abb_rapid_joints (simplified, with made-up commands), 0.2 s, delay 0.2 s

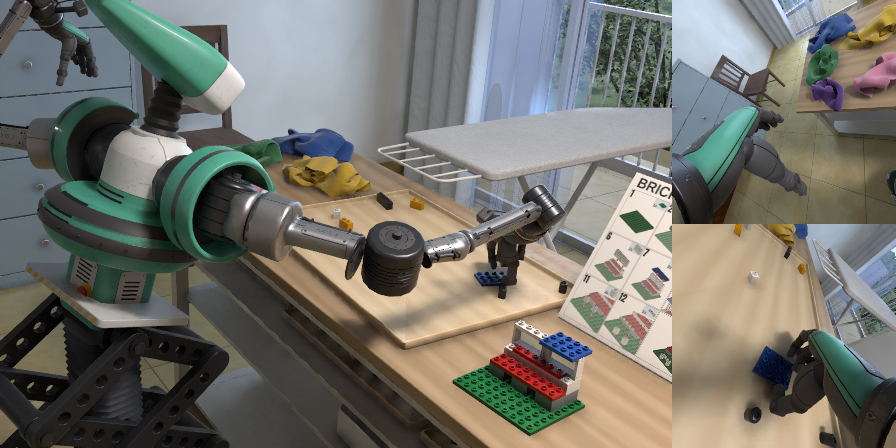R joints 86 65 -55 61 109 -82 -64, 603 -451 15, -1 1 -100, 56 83 0, 30, tips 16 16 108, 16 78 108, 6 44 74, -10 40 66, -22 39 60. L joints 115 132 -32 123 111 -110 21, 196 471 289, -2 0 -100, -90 -43 2, 96, tips 15 12 123, 21 -106 124, 4 -106 125, -13 -107 122, -28 -104 102. Torso joints 113. Base. Camera -658 -1230 719, 66 65 -39, 72 -70 5
T_ROB_R: MoveAbsJ [86.0,65.0,-55.5,61.0,108.6,-81.6,-64.0], v10, fine, tool0;
T_ROB_R: g_MoveTo 30.0;
T_ROB_R: Set_thumb [15.5,16.0,107.7];
T_ROB_R: Set_index [15.8,78.2,107.8];
T_ROB_R: Set_middle [6.4,43.7,74.2];
T_ROB_R: Set_ring [-9.7,40.3,65.7];
T_ROB_R: Set_little [-21.6,39.1,59.6];
T_ROB_L: MoveAbsJ [114.7,132.1,-32.0,122.7,111.0,-110.1,21.2], v10, fine, tool0;
T_ROB_L: g_MoveTo 96.0;
T_ROB_L: Set_thumb [15.1,12.0,123.1];
T_ROB_L: Set_index [21.1,-105.7,124.2];
T_ROB_L: Set_middle [4.0,-106.2,125.3];
T_ROB_L: Set_ring [-12.5,-106.9,121.6];
T_ROB_L: Set_little [-28.1,-104.4,102.2];
Set_torso [112.8];
Set_base [0.0,0.0,0.0];

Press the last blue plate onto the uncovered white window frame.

T_ROB_R: MoveAbsJ [84.4,64.8,-55.4,60.9,108.8,-80.1,-64.9], v40, fine, tool0;
T_ROB_R: g_MoveTo 30.5;
T_ROB_R: Set_thumb [15.8,15.5,107.6];
T_ROB_R: Set_index [15.9,77.5,107.7];
T_ROB_R: Set_middle [6.3,43.8,73.9];
T_ROB_R: Set_little [-21.4,39.2,59.3];
Set_base [0.0,0.1,0.0];
